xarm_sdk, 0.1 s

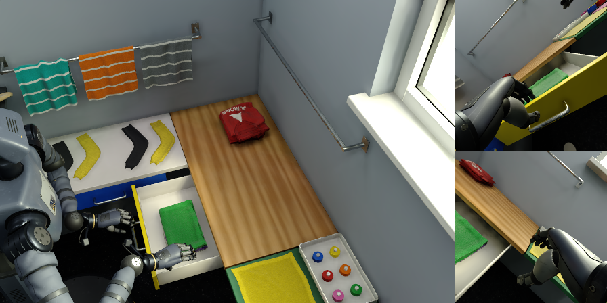R 497 -217 925, 39 10 -92, 89 23 40, 80, tips 15 -1 124, 21 94 125, 4 94 125, -13 95 121, -28 96 107. L 332 62 804, 49 0 -87, -87 0 -49, 28, tips 15 -25 124, 21 -68 125, 4 -69 126, -13 -69 121, -27 -71 109. Base. Camera 400 -1091 2397, 21 66 -73, 95 -31 -1
right.set_servo_cartesian([496.6, -217.5, 925.0, 156.6, 0.1, 104.3])
right.set_gripper_position(712)
right.move_thumb(14.9, -1.1, 124.3)
right.move_index(21.1, 94.4, 125.4)
right.move_middle(3.8, 94.2, 125.1)
right.move_ring(-12.6, 94.9, 121.3)
right.move_little(-28.0, 95.6, 106.6)
left.set_servo_cartesian([331.8, 62.0, 803.8, -150.4, 0.1, -89.9])
left.set_gripper_position(246)
left.move_thumb(14.6, -25.3, 124.3)
left.move_index(20.7, -67.8, 125.4)
left.move_middle(3.8, -68.5, 125.5)
left.move_ring(-12.6, -68.9, 121.5)
left.move_little(-27.4, -71.1, 109.1)
base.move(0.0, 0.0, 0.0)

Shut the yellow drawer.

right.set_servo_cartesian([489.9, -236.4, 928.6, 155.9, 0.2, 104.3])
right.set_gripper_position(709)
right.move_thumb(14.9, -1.0, 124.3)
right.move_index(21.0, 94.6, 125.4)
right.move_middle(3.9, 94.5, 125.1)
right.move_ring(-12.5, 95.1, 121.3)
right.move_little(-28.1, 96.0, 106.4)
left.set_servo_cartesian([330.9, 61.5, 782.1, -147.3, 0.0, -90.0])
left.set_gripper_position(250)
left.move_thumb(14.7, -25.0, 124.4)
left.move_index(20.6, -68.0, 125.5)
left.move_middle(3.8, -68.7, 125.6)
left.move_little(-27.3, -71.0, 109.0)
base.move(-0.2, 0.0, 0.0)
